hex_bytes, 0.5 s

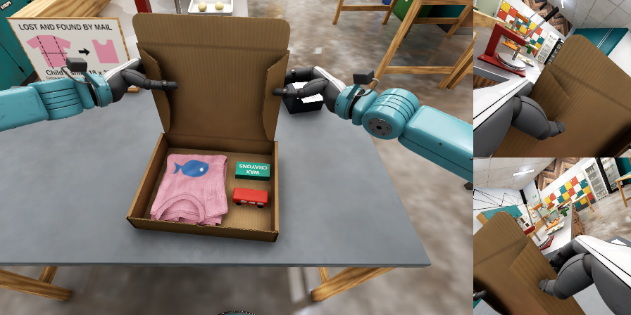R 95 314 445, -95 27 15, 16 0 99, 16, tips 15 31 124, 21 61 125, 5 62 125. L -148 312 468, 96 26 5, 5 0 -100, 16, tips 15 -31 125, 21 -62 126, 4 -63 126. Base. Head 0 52. Camera 559, 0 79 62, 100 0 0

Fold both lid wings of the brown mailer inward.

79988669F8858027DAD777FE7EA8027F58178077F680E80186485B97288E7FD7D4DE0800800800800800800800800800800800800800800
